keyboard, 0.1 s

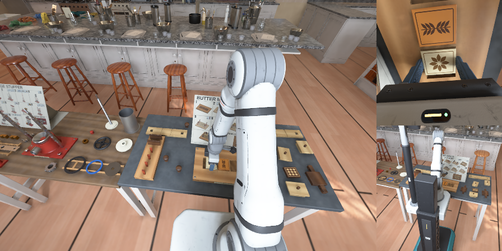R 127 731 421, 0 100 0, -12 0 -99, 67. Base. Camera 1563, 0 72 69, 100 0 0

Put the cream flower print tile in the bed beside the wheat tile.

> s1 z15
